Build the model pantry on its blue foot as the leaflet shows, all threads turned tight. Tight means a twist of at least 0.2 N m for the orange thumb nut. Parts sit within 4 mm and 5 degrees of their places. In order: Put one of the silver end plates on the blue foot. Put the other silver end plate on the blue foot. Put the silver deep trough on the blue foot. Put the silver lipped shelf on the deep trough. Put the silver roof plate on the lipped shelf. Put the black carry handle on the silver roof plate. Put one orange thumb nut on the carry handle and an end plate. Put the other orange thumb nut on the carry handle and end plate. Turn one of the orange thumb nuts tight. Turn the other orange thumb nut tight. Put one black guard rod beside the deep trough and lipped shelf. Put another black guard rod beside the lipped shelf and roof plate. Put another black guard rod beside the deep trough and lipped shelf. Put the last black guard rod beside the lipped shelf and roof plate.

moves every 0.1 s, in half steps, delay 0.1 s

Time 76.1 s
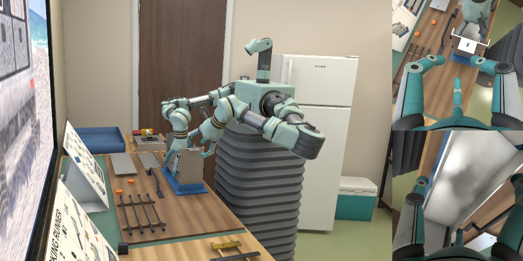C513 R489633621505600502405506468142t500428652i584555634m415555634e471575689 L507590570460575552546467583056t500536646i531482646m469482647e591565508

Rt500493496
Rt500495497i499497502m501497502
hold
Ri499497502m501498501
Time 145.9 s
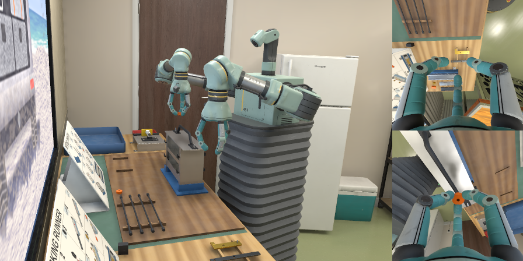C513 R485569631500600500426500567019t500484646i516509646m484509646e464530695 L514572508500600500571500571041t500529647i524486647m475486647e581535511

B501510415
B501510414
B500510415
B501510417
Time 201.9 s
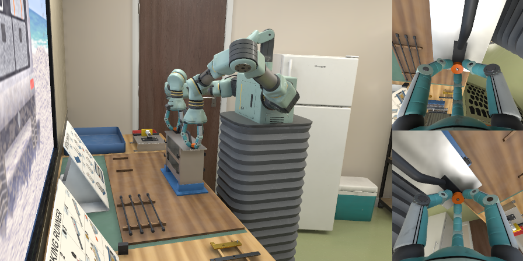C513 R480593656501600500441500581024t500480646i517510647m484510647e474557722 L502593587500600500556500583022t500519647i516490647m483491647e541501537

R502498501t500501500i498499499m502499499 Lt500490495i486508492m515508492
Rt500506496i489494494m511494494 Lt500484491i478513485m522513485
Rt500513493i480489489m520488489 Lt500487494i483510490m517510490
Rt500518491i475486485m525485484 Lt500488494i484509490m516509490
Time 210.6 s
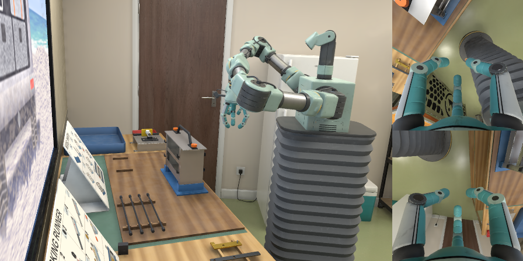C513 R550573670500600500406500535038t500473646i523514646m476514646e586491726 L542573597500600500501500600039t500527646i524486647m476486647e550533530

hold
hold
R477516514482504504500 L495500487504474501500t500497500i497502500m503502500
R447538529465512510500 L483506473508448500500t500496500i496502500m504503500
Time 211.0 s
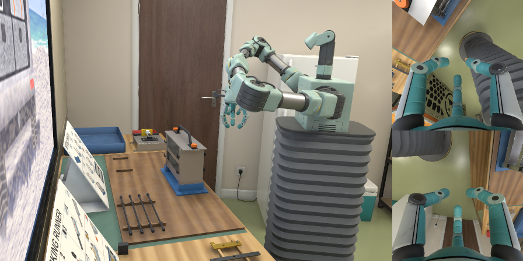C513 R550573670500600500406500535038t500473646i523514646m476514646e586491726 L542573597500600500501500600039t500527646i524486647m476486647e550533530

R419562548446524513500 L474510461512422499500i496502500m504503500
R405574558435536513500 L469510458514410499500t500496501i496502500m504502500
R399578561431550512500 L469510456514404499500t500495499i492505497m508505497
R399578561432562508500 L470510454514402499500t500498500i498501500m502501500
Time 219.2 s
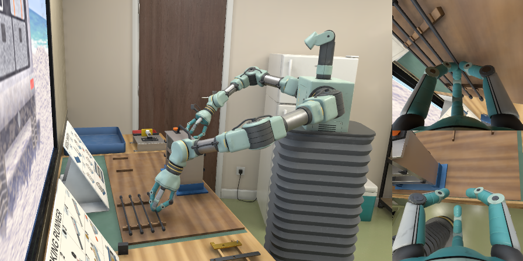C513 R499609695444571456503554584038t500473646i523514646m476514646e587532749 L469641538460591487586542528002t500512647i506496646m495496646e556563523

L502424501e494458493
L504432501500500498500
L504452501
hold
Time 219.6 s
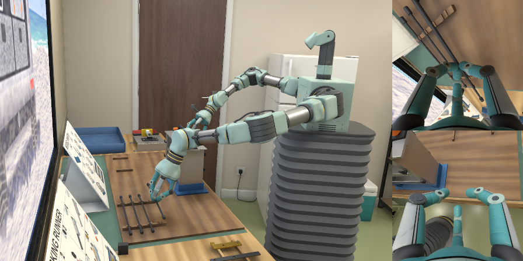C513 R499609695444571456503554584038t500473646i523514646m476514646e587532749 L468630538460591487586542528002t500512647i506496646m495496646e556557520

hold
hold
hold
hold
Le496522509
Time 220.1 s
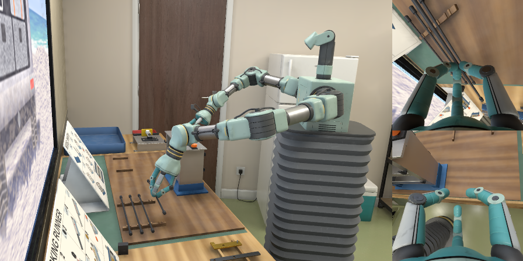C513 R499609695444571456503554584038t500473646i523514646m476514646e587532749 L469627538460591487586542528002t500512647i506496646m495496646e556555520

Le500538508
L502498500e502548510
Le506550509
Le503552514
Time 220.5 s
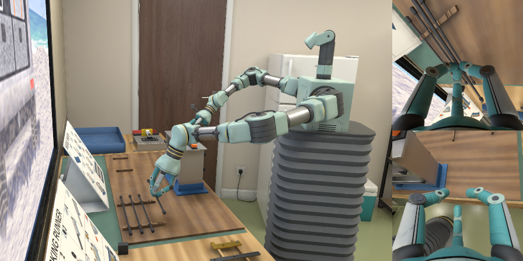C513 R499609695444571456503554584038t500473646i523514646m476514646e587532749 L469627538460591487586542528002t500512647i506496646m495496646e557559520

Le506554515
Le504552518
Le503554522
Le504552524
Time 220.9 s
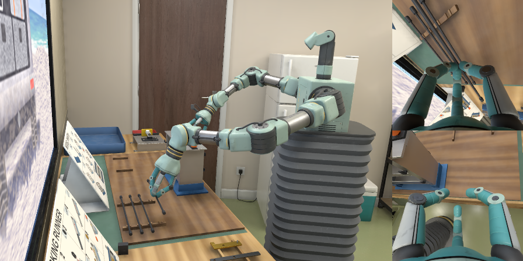C513 R499609695444571456503554584038t500473646i523514646m476514646e587532749 L468627538460591487586542528002t500512647i506496646m495496646e558567520

Le503554528
Le503552530
Le502552534
Le501550539
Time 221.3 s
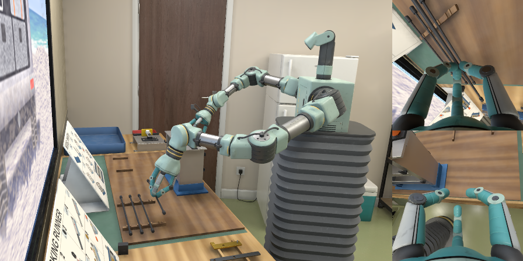C513 R499609695444571456503554584038t500473646i523514646m476514646e587532749 L468627538460591487586542528002t500512647i506496646m495496646e559575523

Le500546541
Le499546546
Le497544548
Le496542552
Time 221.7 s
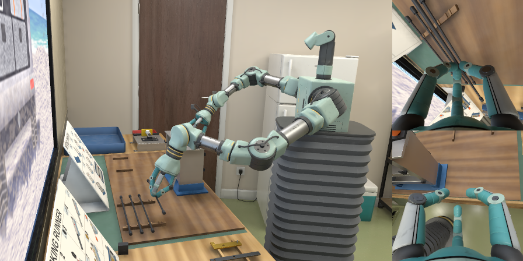C513 R499609695444571456503554584038t500473646i523514646m476514646e587532749 L468627538460591487586542528002t500512647i506496646m495496646e560583528

Le497540556
Le496536559
Le494530559
L504496499498500500500e492528562
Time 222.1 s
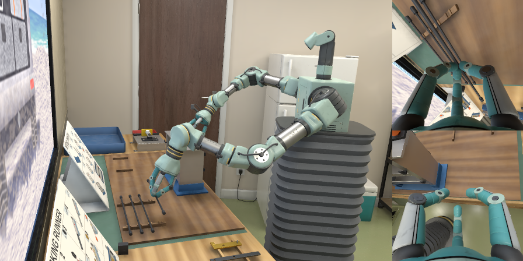C513 R499609695444571456503554584038t500473646i523514646m476514646e587532749 L468627538460591487586542528002t500512647i506496646m495496646e560590536

Le490522562
Le491520564
Le489514564
Le489510564
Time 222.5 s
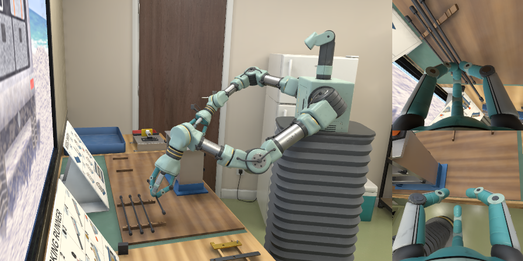C513 R499609695444571456503554584038t500473646i523514646m476514646e587532749 L468627538460591487586542528002t500512647i506496646m495496646e559595545

Le488504562
L508482506497498505500e493508557
L517452512495500512500e502516551
L528416522493500520500e511524547
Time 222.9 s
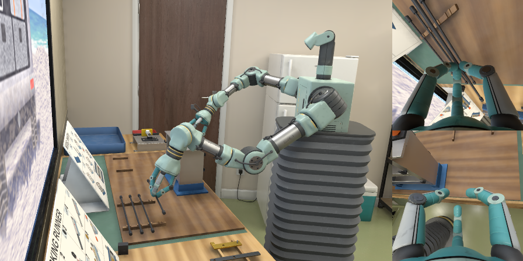C513 R499609695444571456503554584038t500473646i523514646m476514646e587532749 L469627538460591487586542528002t500512647i506496646m495496646e558597555

L538384528490500529500
L543366533489498533500
L545358534489500533500
L546356536489500533500
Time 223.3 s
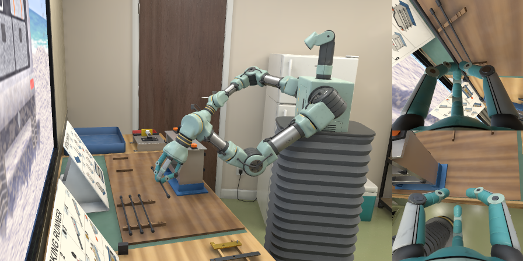C513 R499609695444571456503554584038t500473646i523514646m476514646e587532749 L473611542448584483580555526002t500512647i506496646m495496646e561602563

L544356537489500533500e493494547
L550364546488500536500e495496548
L561378559488500536500e505504554
L575406581489500533500e520518567
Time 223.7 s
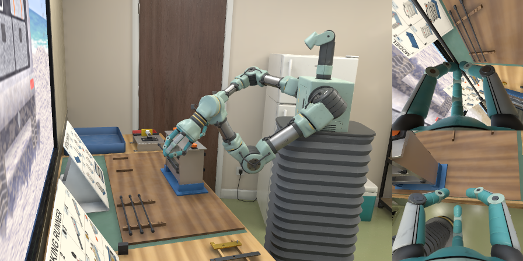C513 R499609695444571456503554584038t500473646i523514646m476514646e587532749 L479589548433571478568570522002t500512647i506496646m495496646e560602572

L585438599490500529500e538532573
L592468612491500525500e556546573
L596488619493500522500e568554568
L597498621493500522500
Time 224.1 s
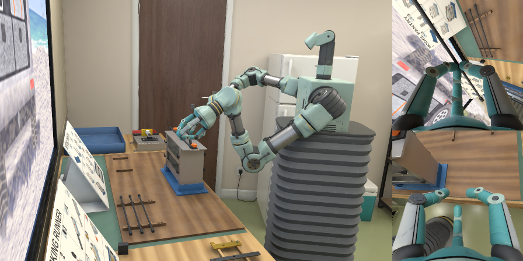C513 R499609695444571456503554584038t500473646i523514646m476514646e587532749 L491576562422557474555582517002t500512647i506496646m495496646e565606584

L597502621493500522500
L597502621493500522500e577550537
L597502621495500522500e573544530
L595504621494500520500e569538521
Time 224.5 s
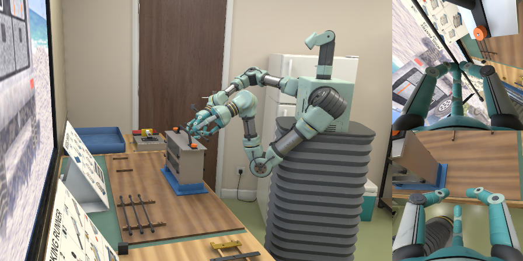C513 R499609695444571456503554584038t500473646i523514646m476514646e587532749 L506576581416546472544589514002t500512647i506496646m495496646e578615593

L591512624494502520500e561534512
L574530622494502518500e552532496
L549560618495500515500e547532481
L519588606e545532475
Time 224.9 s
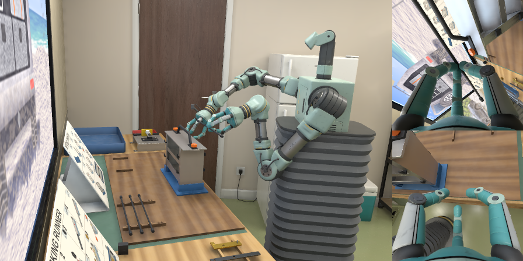C513 R499609695444571456503554584038t500473646i523514646m476514646e586532749 L520577601411535471534594511002t500512647i506496646m495496646e588621596

L494608596e541526474
L477618586499502502500
L468622582
L467622570
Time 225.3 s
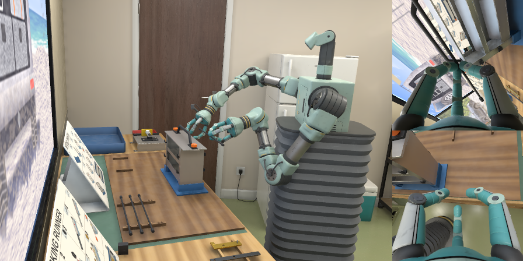C513 R499609695444571456503554584038t500473646i523514646m476514646e586532749 L521592617410531470529595510002t500512647i506496646m495496646e595625592

L466616555e499504486
L469602534e492502483
L471588517
L479564505
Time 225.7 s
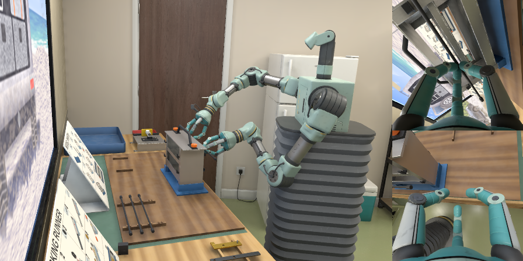C513 R499609695444571456503554584038t500473646i523514646m476514646e586532749 L515611628410530470529595509002t500512647i506496646m495496646e596626590

L487536499
L495514497
L500502498
hold
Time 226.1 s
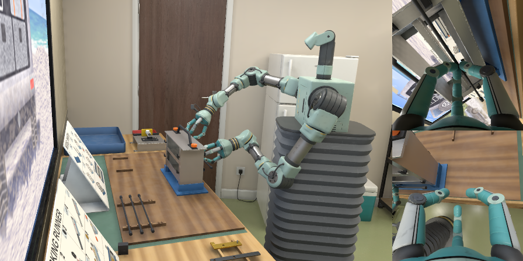C513 R499609695444571456503554584038t500473646i523514646m476514646e586532749 L512620629410531470529595509002t500512647i506496646m495496646e596627587

hold
hold
hold
L501496496
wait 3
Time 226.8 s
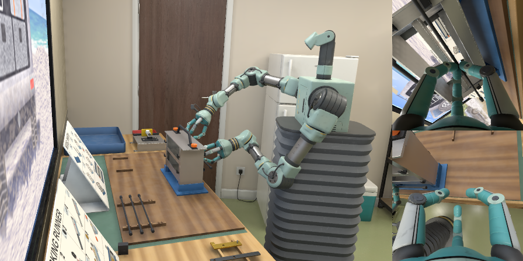C513 R499609695444571456503554584038t500473646i523514646m476514646e586532749 L512620628410531470529595509002t500512647i506496646m495496646e596627587

L486496493502500501500
L472496488
L470496487
L477498489
L484500492
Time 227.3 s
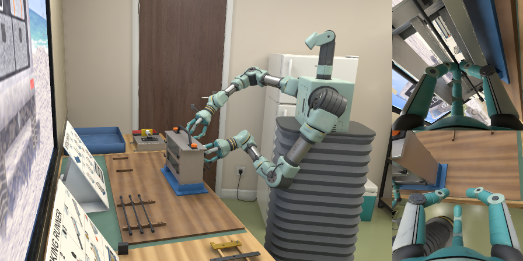C513 R499609695444571456503554584038t500473646i523514646m476514646e586532749 L509620627409530471529595510002t500512647i506496646m495496646e594626586

L488500493
L490502494
L495504495
L497506497
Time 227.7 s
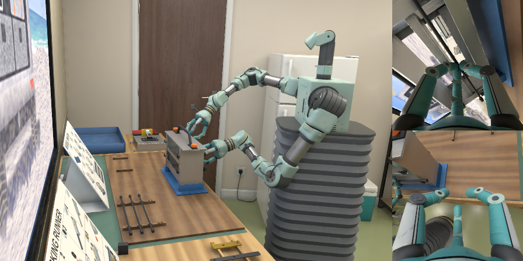C513 R499609695444571456503554584038t500473646i523514646m476514646e586532749 L506620627409531471529595510002t500512647i506496646m495496646e592625586

L499508496
L499508496
L501510498
L501510498e493496496
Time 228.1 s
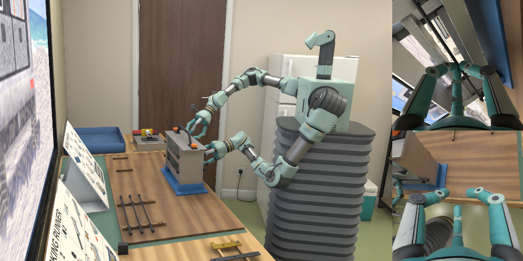C513 R499609695444571456503554584038t500473646i523514646m476514646e586532749 L505622626409530471529595510002t500512647i506496646m495496646e592625585

L501510498
hold
hold
hold
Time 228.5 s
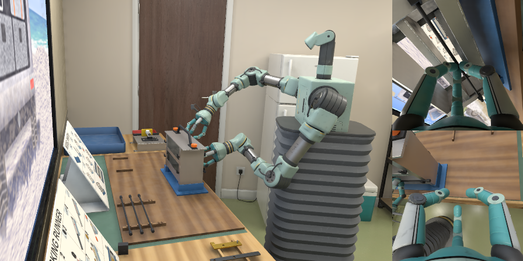C513 R499609695444571456503554584038t500473646i523514646m476514646e586532749 L505623626409530471529595510002t500512647i506496646m495496646e592625584

hold
Lt500491496i491506494m510507494
Lt500498498i499501497m501502497
Lt500506500i508496500m491496500
Lt500508500i511494501m488494501
Lt500508500m487494501
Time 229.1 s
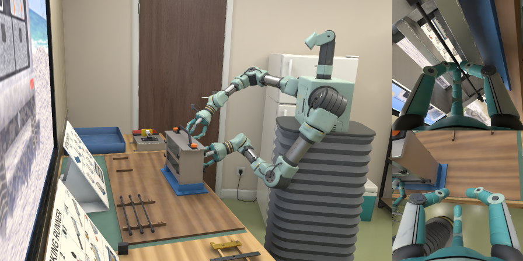C513 R499609695444571456503554584038t500473646i523514646m476514646e586532749 L505624626409531471529595510008t500515646i509494645m492494645e592625584

Lt500505500m492496501
Lt500501500i503499500m497499500
hold
hold
Le480492494
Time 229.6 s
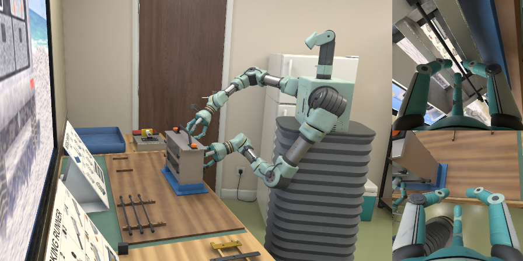C513 R499609695444571456503554584038t500473646i523514646m476514646e586532749 L505624626409531471529595510025t500521647i518490646m482490647e592625584

Le470488487
L515492501
L533486509
L561480506501500496500
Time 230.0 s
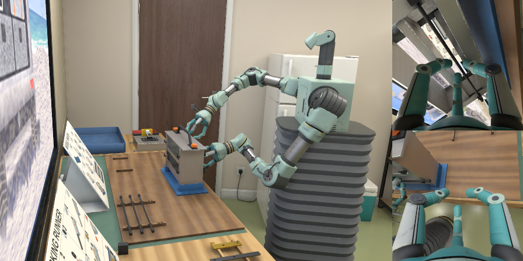C513 R499609695444571456503554584038t500473646i523514646m476514646e586532749 L506623626409530471529595510025t500521647i518490646m482490647e589624583

R505496497 L583474495502500493500
L585478461504498489500
L571490419505498485500e555528456
L554500382506498480500e548524425
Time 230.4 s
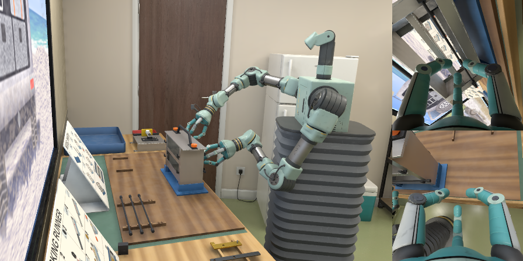C513 R499609695444571456503554584038t500473646i523514646m476514646e587532749 L518620625411535471533594511025t500521647i518490646m482490647e597627584

L543506362507500480500e544520407
L540508357507500478500e548516406
L540508357507500478500e550512408
L540508359507498478500e550508410
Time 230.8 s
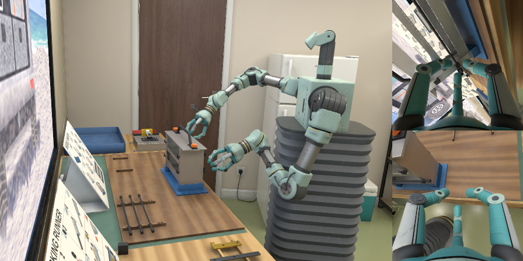C513 R499609695444571456503554584038t500473646i523514646m476514646e586532749 L525622604416546473544589514025t500520647i518490646m482490647e605631570

L540508359507498480500e550502408
L540508357506498480500e550498408
L538508357507500480500e549492406
L521506357507500478500e532486412
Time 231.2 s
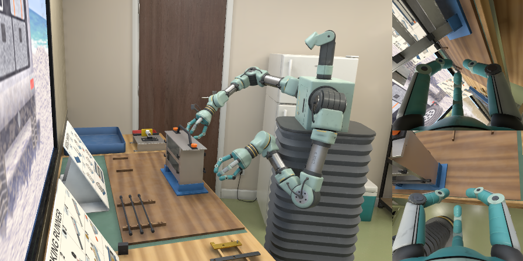C513 R499609695444571456503554584038t500473646i523514646m476514646e587532749 L531624582422557475554582518025t500520647i518490646m482490647e613632555

L500504360508500473500e508478420
L460498374508500471500e463474441
L422494395510500471500e419470464
L392492417510500473500e385464484
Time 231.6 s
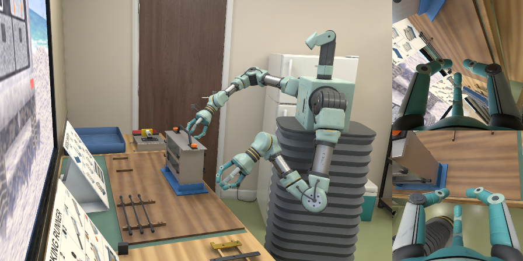C513 R500609695444571456503554584038t500473646i523514646m476514646e587532749 L530625560431568477565573521025t500520647i518490646m482490647e617629542

L375490431510498473500e369456494
L368488439508498473500
L367486441508500473500
L366488446509500475500
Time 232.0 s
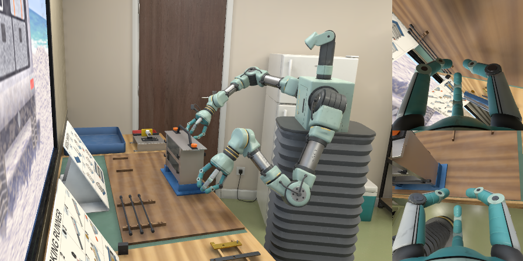C513 R499609695444571456503554584038t500473646i523514646m476514646e586532749 L510625549442579481575561525025t500520647i518490646m482490647e598623540

L366492448509500477500
L363498452508500482500
L362502457506500484500
L364506463504500489500
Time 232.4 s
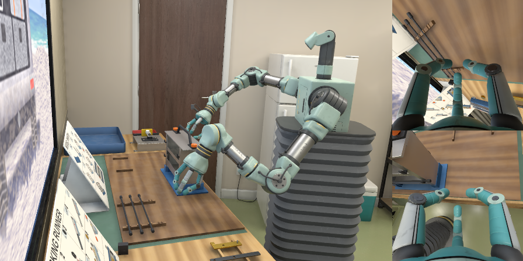C513 R499609695444571456503554584038t500473646i523514646m476514646e587532749 L489625541453587485583549528025t500520647i518490646m482490647e578611539

L369510468504500491500
L380512473502500493500
L398510477501500494500
L424506483
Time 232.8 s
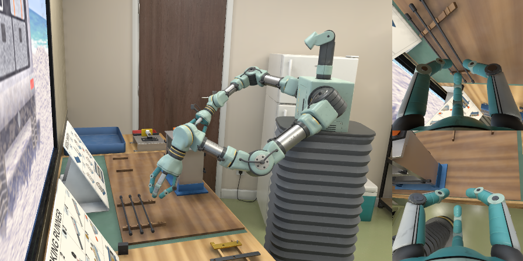C513 R499609695444571456503554584038t500473646i523514646m476514646e587532749 L468627536459590487586543529025t500520647i518490646m482490647e562595541

L456502488
hold
hold
hold
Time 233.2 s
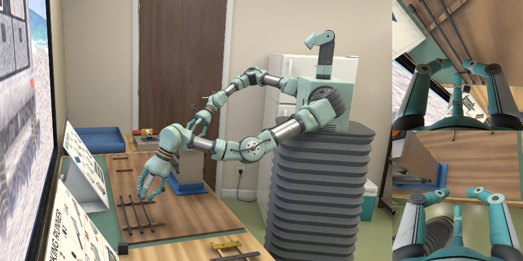C513 R499609695444571456503554584038t500473646i523514646m476514646e587532749 L460628534460591487586542529025t500520647i518490646m482490647e554584544

hold
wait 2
L505498503
L507498502
hold
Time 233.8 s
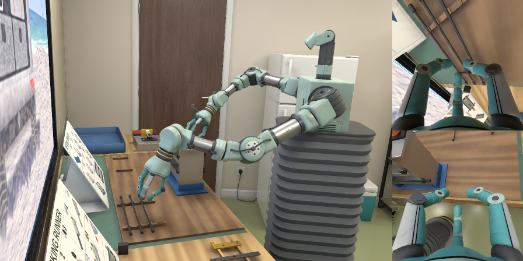C513 R499609695444571456503554584038t500473646i523514646m476514646e587532749 L460628534460591486586542529025t500520647i518490646m482490647e554584544

hold
hold
L504518501
L504538501
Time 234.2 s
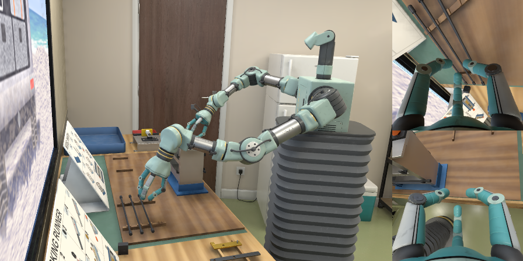C513 R499609695444571456503554584038t500473646i523514646m476514646e587532749 L460628535460591486586542529025t500520647i518490646m482490647e554585544

L504558501
L504562501
L504556501
L506548501
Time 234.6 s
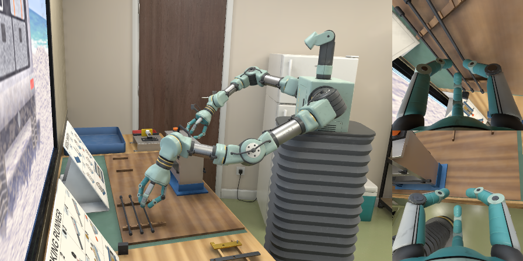C513 R499609695444571456503554584038t500473646i523514646m476514646e587532749 L460637535460591487586542529025t500520647i518490646m482490647e554586545

L506530499
hold
hold
hold
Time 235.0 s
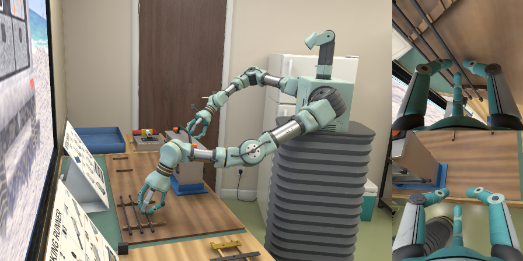C513 R499609695444571456503554584038t500473646i523514646m476514646e587532749 L460642535460591487586542529025t500520647i518490646m482490647e555587546

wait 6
Lt500495500i496502500m504502500
hold
Lt500495500i496502500m504502500
Lt500495500i496502500m505503500
